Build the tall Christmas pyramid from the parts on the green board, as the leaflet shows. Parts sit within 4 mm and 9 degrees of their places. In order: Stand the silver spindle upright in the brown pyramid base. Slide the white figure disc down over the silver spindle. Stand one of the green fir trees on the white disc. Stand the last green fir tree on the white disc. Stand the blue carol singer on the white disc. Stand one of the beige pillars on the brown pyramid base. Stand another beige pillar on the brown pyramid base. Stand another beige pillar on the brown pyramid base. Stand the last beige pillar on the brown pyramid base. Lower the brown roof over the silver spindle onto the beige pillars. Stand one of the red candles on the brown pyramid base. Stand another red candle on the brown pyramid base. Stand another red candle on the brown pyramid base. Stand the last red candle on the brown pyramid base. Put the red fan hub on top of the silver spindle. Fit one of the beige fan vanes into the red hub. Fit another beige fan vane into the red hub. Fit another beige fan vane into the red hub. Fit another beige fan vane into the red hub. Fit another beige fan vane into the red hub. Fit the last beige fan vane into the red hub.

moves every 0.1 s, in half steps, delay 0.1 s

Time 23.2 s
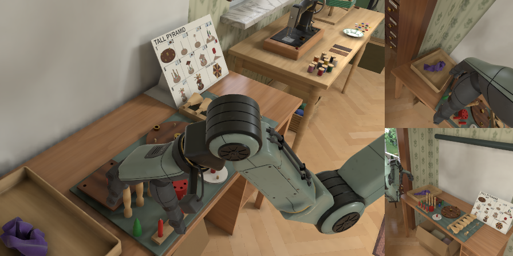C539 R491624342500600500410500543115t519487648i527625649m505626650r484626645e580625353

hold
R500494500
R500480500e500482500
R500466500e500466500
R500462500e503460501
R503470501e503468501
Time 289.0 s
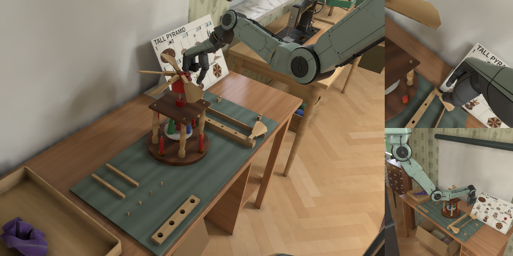C539 R517664526501599489413506549008t520537648i521575650m508552589r487548580e591600450

R482584513513524502500
R490562506508514501500
R493538501
R496518498
R500506497503500500500
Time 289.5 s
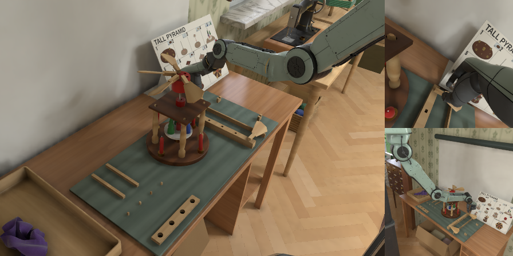C539 R514683530499600497422501563008t520537648i521575650m508552589r487548580e588599449

hold
hold
hold
hold
hold
R498516501497500500500
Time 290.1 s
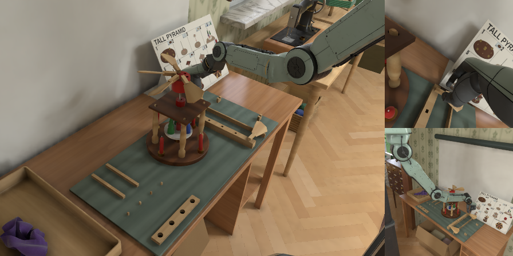C539 R514684530499600498422500563008t520537648i521575650m508552589r487548580e588599449

R497530503496502501500t500501500
R497536503496502501500i500499500
R498532501t500505499i500495499m500500498r500500498
R500518500t500502500i500498500m500501501r500499500
R502506499t500503500i500497500r500500501
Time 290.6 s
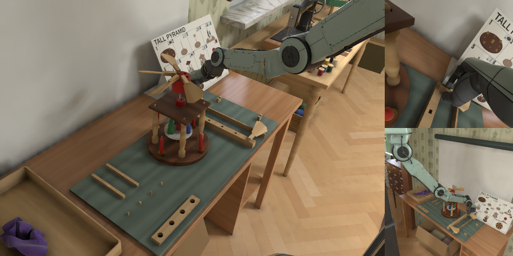C539 R513692530499600495423502563004t520540648i521573649m508552588r487548579e584594454

R499502498t500497501i500498501r500500501
Ri500497500
Ri501496500
Rt500499500i501495500
hold
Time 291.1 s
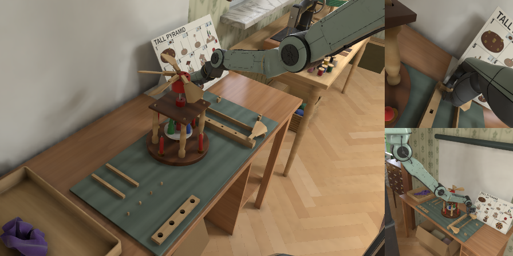C539 R513692530498600496423502563005t520537649i522569650m508553590r487548580e584594455

R502500499i500495500
Rt500502500i500499500
Rt500506499i500495498m500500498r500500499
Rt500509498i501493497m500499496r500500496
hold
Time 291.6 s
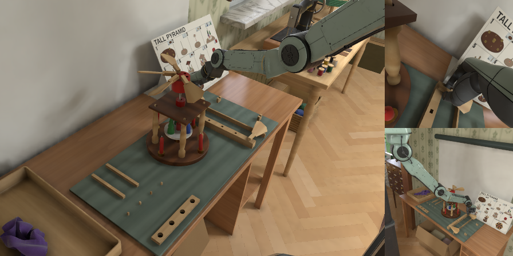C539 R513692530498600496423501563002t519539649i522566650m508553589r487548579e584594455

Rt501508498i502492498m500500496r500500496
Rt501508498m500500496r500500497
R500496500i502491497m500500496r500500497
R498482501t501508498m500500496r500500497
R498466501t501509498i501491497m500500496r500501497
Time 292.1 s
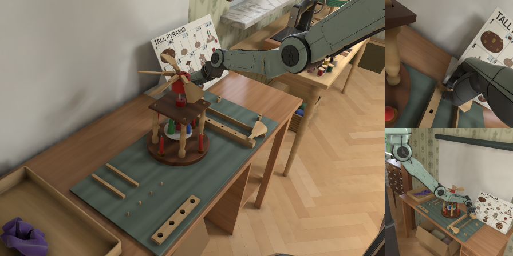C539 R513691530498600496423501564000t520540649i523566650m508552582r487548573e584594455

R500448497m500500496r500501497
R502436490t502510497i501490496m500500496r500501497
R504430483502500499500i501489496m500501497r500501497
R506430474r500501498
R505430466502500499500m500501499r500502498
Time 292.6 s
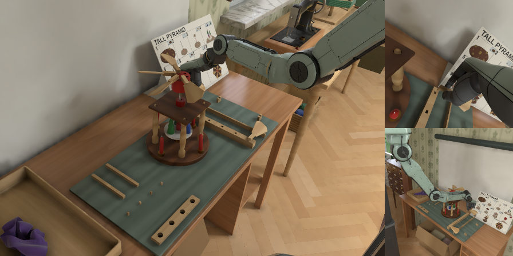C539 R513675527499600497423501564001t519540649i522566650m508553577r487550569e589601446

R504422462502500499500
R504414459502500499500
R503410455502500499500
R501410449502500499500
R497410444502500499500
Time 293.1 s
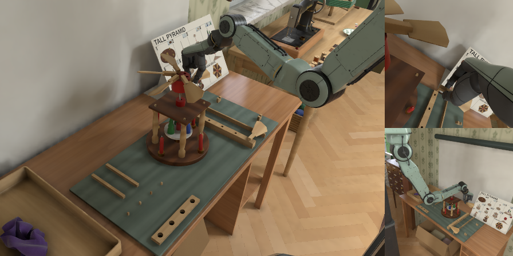C539 R515653516499600500423499564001t519540648i522566650m508554576r487552567e595607435

R494412441
R490414440
R487418437500498497500
R486420438
R483422435
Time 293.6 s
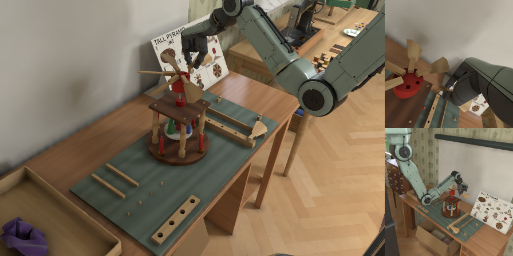C539 R513629500500600502423498564001t519540648i522566650m508554576r487552567e595609429

R479434430506500498500
R477454430512502495500
R482488449509500495500
R490514477505500496500
R498516494502500499500
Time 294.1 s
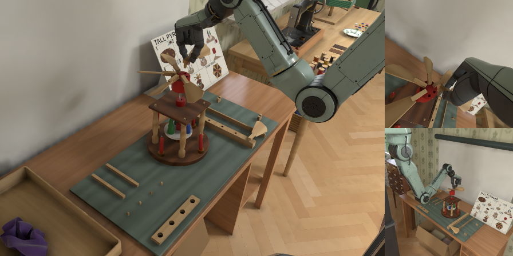C539 R509618484502600509423496564001t519540648i522566650m508554576r487552567e592610423

hold
hold
R500500500
hold
hold
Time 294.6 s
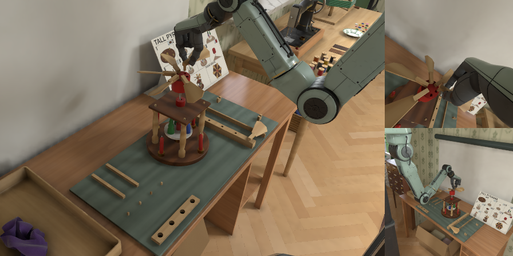C539 R509619484503600509424496564001t519540648i522566650m508554576r487552567e592610422

hold
R502506499494498500500
R502512499492498499500
R501512502
R500508503
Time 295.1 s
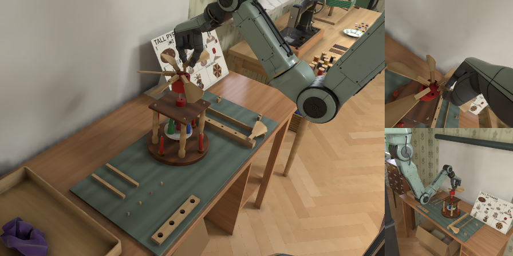C539 R509621484503600505423499564001t519540648i522566650m508554576r487552567e592610423

R500506503
R500506503
R500506503
R500504500
R500504500
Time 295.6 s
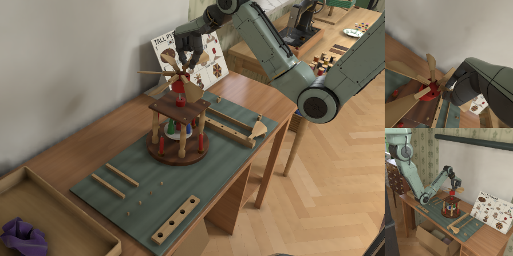C539 R509623485503600505423499564001t519540648i522566650m508554576r487552567e593610423

R502504499
hold
hold
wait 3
R500506500
R500512500
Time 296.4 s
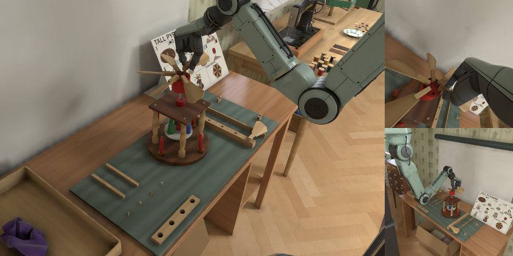C539 R509623485503600505423499564001t519540648i522566650m508554576r487552567e593610422

R500514500
R500510500
R500506500
hold
hold
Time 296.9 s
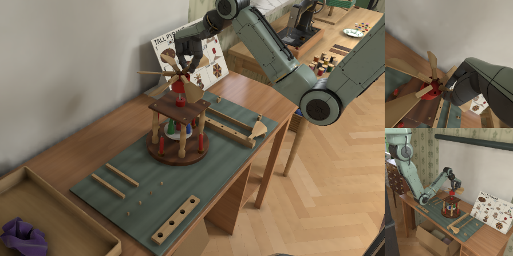C539 R509626485503600505423499564001t519540648i522566650m508554576r487552567e594611422

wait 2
Rt503511497i502491497
Rt502507498i501494498
R500502500t500501500i500499500
Rt500499500i499500500
Ri500501500
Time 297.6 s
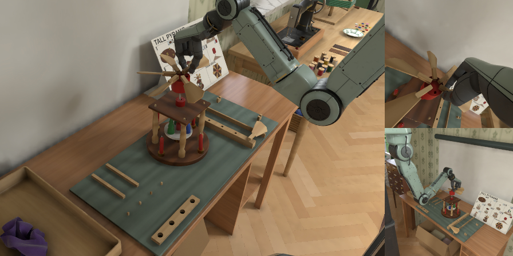C539 R509626485503600505423499564002t520539649i522567651m508554576r487552567e594611422

Rt500499500
Rt500499500i500501500
Rt500496500i499504500
Rt500495500i499508499m500501504r500498505
Rt500497500m500500506r500497508
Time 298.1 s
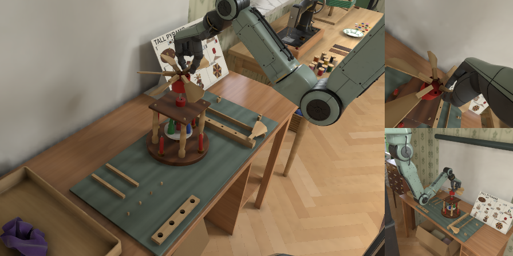C539 R509627485503600505423499564007t519536649i521569650m508554576r487552567e594611422

Rt501500500i499505500m500499509r500498509
Rt500502500m500499505r500499507
R500494500t500503500m499501504
R502478499m499500503r500500503
R511464498497500503500
